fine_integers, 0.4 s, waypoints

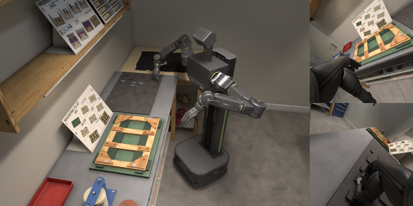R 182 -520 14, 0 0 -100, 64 77 0, 10, tips 14 22 90, 15 53 92, 5 37 62, -8 34 55, -18 33 50. L 421 330 227, 0 0 -100, -96 26 0, 81, tips 13 10 103, 18 -89 104, 3 -90 105, -11 -90 102, -24 -88 86. Base. Camera 1125 1256 1243, -36 -71 -60, -88 48 -3
18226,-52006,1389,10746,29498,-13,1026,1407,2217,9038,1469,5307,9170,544,3699,6162,-799,3371,5490,-1761,3268,4953,42050,33020,22652,-19073,24957,24,8060,1263,1033,10330,1774,-8903,10426,338,-8953,10525,-1054,-9010,10210,-2367,-8788,8574,0,0,0

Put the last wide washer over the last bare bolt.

18244,-52017,1379,10744,29497,-10,0,1507,2617,8938,1569,4807,8970,546,3706,5696,-797,3372,5163,-1665,3269,4674,42042,33035,22653,-19078,24961,27,8060,1263,1033,10330,1774,-8903,10426,338,-8953,10525,-1054,-9010,10210,-2367,-8788,8574,-16,-10,-2
